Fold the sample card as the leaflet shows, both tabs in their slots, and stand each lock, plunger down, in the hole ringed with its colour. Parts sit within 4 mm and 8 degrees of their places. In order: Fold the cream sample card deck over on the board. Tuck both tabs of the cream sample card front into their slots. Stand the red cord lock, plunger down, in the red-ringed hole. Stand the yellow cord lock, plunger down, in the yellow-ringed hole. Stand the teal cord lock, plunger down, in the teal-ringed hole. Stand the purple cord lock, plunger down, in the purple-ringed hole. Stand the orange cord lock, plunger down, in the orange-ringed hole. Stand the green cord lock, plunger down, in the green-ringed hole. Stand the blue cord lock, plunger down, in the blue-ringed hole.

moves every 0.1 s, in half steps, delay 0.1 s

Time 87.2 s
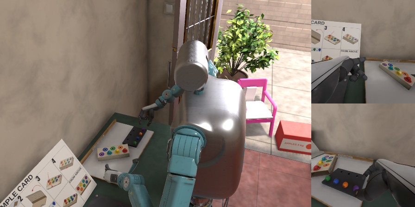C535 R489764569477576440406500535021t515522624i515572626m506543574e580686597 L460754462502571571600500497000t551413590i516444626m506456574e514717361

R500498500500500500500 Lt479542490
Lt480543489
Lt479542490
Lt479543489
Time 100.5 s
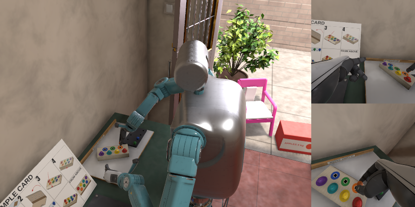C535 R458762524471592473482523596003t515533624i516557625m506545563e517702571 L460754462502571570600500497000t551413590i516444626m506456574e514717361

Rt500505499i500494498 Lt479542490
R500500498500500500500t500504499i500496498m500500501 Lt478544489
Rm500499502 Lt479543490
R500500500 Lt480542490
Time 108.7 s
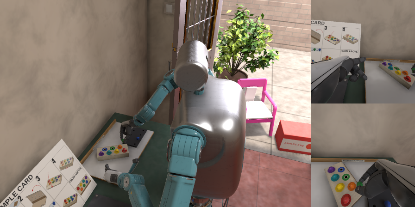C535 R459760528472588461441516579003t515531624i517556625m507544570e528696585 L460754462502571570600500497000t551413590i516444626m506456574e514717361

R449506473499552482500m500500497e428522416 Lt479542490
R460508478500538486500 Lt479542489i496504498
R474510486501522492500 Lt479542490i496505498
R483508493502512498500m500500497 Lt479543489i496505498
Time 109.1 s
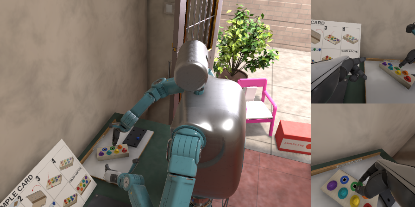C535 R448761522472592471477523595004t515531624i517556625m507544566e512701568 L460754462502571570600500497000t552413590i515442627m506456574e514717361

R491504497500506500500 Lt479542490
R498502498500502500500 Lt478544489
Lt479542490
R500500500 Lt480542490
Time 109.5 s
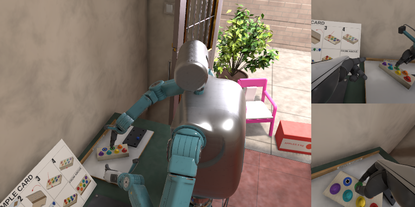C535 R446762521471592473483523596004t515531624i517556625m507544564e510701564 L460754462502571571600500497000t551413590i515442627m506456574e514717361

Lt478544489
Lt478544488
Lt479543489
Lt480542490
Lt478544488
R500504502 Lt479542490
R501512504 Lt479543489
R501516506 Lt478544489
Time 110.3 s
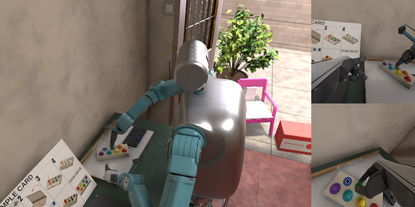C535 R446763522471592473483522596004t515531624i517556625m507544564e510702564 L460754462502571571600500497000t551413590i515443627m506456574e514717361

R501514504 Lt479542490
R498510502 Lt479542490
R496506501 Lt480542490
R494502503t502511497m500501499 Lt478544489
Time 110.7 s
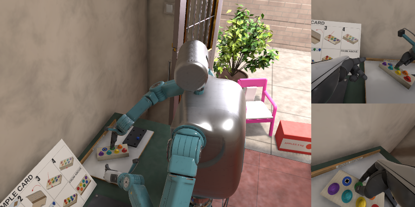C535 R446765522472592473483522596003t515531624i517555625m507544564e511703564 L460754462502571571600500497000t551413590i516443627m506456574e514717361

Lt478544489
R498500502505500507500 Lt479542490
R504502499513500520500 Lt480542490
R509504495516500528500 Lt478544488
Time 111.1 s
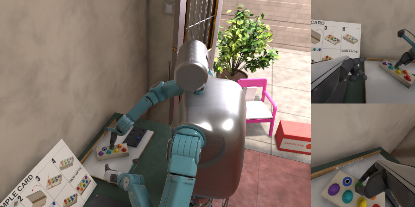C535 R445766523468592476482519597004t516531624i517555625m507545563e511703564 L460754462502571571600500497000t551413590i516443627m506456574e514717361

R509504493517500530500 Lt479542490
R509506493516500526500 Lt480542490
R507506495513500520500e512524486 Lt478544489
R506504497508500515500e513522490 Lt479542490
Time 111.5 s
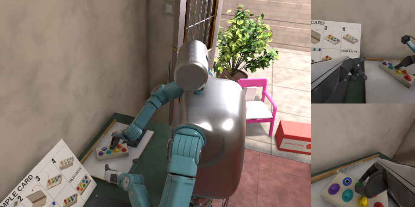C535 R446766522451586487480504598004t516531624i517555625m507545563e513707562 L460754462502571571600500497000t551413590i516443627m506456574e514717361

R504502497 Lt480542489
Lt478544489
Lt478544489
Lt478544489
Lt479542490
Lt480542489
Rt500506498i500495498 Lt478544489
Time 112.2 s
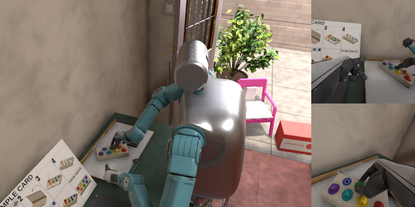C535 R447767522446584489480500598004t517532624i517556625m507545563e515710561 L460754462502571571600500497000t551413590i516443627m506456574e514717361

R500500500t499500500i500499500e504506497 Lt479542490
Rt500499500i500501500e506508497 Lt479542490
Rt500498500i500501500 Lt478544489
Rt500498500i500502500 Lt479542490
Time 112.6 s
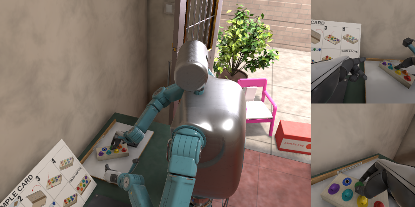C535 R447766522447584489480500598006t516531624i516557626m507545563e515710561 L460754462502571571600500497000t551413590i516443627m506456574e514717361

Rt500497500i500503500e506508497 Lt480542489
R498498500t499491500i499512499m500498503 Lt478544489
Rt499487500i499515499m500499503 Lt478544488
R500486502t499490500i499512500m500499507 Lt479543489
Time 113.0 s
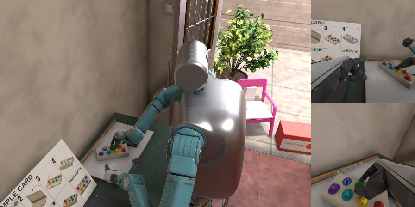C535 R447766522447584489480500598011t516527624i516561625m507545563e516711560 L460754462502571571600500497000t551413590i516443626m506456574e514717361

R503470504t499498500i499505500m500500506 Lt479542490
R514464514500490500500t500503500m500500506 Lt480542489
R535470531500472500500i500499500m499500505 Lt479542490
R554484548500454500500 Lt479543489
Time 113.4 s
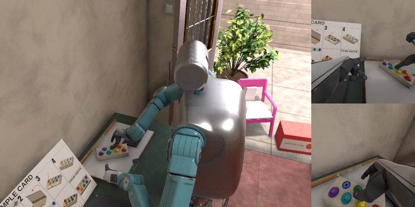C535 R448761523447584487477500597024t515519624i515572625m507544571e517710564 L460754462502571571600500497000t551413590i516443626m506456574e514717361

R568494560500440500500 Lt479542490
R575500565500432500500m500500501e609424617 Lt478544489
R579502567500430500500e617412601 Lt479542490
R577506565500432500500 Lt480542490
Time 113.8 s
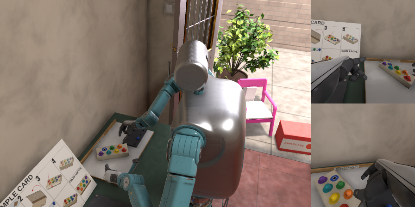C535 R461759534456584468441500580021t515521624i515572625m506543574e535699587 L460754462502571571600500497000t551413590i516443626m506456574e514717361

R572510562500432498500 Lt478544489
R563514553498442498500 Lt478544488
R549518541498458500500 Lt479543489
R532518525498476500500 Lt480542490
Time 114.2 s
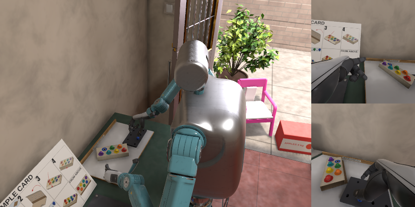C535 R477761546475584452411500545021t515521624i515572625m506543574e557683599 L460754462502571571600500497000t551413590i516443626m506456574e514717361

R514510512500490500500 Lt478544488
Lt479542490
Lt479543489
Lt478544489
